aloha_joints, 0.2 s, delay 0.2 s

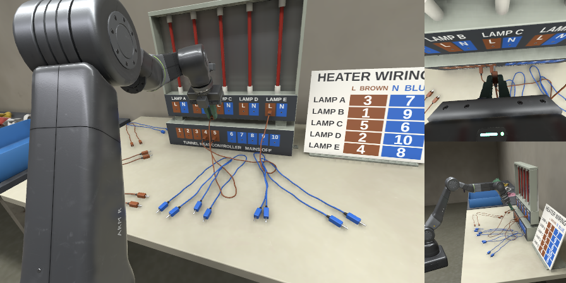R joints 2 42 51 -7 62 16, 761 -119 176, 42 -12 -90, -29 -96 0, 12. Torso joints 322. Base. Camera 45 -176 430, 89 8 -45, 5 -99 -9
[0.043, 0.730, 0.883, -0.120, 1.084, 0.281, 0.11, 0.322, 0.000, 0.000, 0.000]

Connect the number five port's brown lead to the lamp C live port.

[0.044, 0.756, 0.841, -0.130, 1.105, 0.296, 0.00, 0.322, 0.000, 0.000, 0.000]
